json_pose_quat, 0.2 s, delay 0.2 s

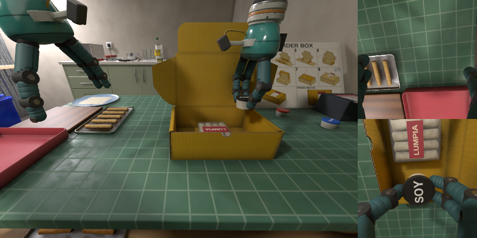R 506 -160 122, 1 0 -100, 100 0 1, 30, tips 0 -24 145, 12 24 147, -12 22 146. L 454 198 149, 9 -13 -99, -98 18 -11, 126, tips 0 75 145, 12 -74 147, -12 -74 146. Base. Head 0 26. Camera 195 0 220, 90 0 -43, 0 -100 0
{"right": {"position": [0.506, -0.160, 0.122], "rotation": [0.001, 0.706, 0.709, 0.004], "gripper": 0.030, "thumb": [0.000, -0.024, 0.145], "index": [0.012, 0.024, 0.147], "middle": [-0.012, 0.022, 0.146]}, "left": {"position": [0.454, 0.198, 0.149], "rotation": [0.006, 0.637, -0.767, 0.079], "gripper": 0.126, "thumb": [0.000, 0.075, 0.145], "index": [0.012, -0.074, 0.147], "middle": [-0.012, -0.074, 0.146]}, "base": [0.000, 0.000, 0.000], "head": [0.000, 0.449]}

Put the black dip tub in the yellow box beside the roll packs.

{"right": {"position": [0.506, -0.161, 0.109], "rotation": [0.001, 0.704, 0.710, 0.003], "gripper": 0.015, "thumb": [0.000, -0.014, 0.143], "index": [0.012, 0.014, 0.144], "middle": [-0.012, 0.016, 0.145]}, "left": {"thumb": [0.000, 0.076, 0.146]}, "head": [0.002, 0.448]}
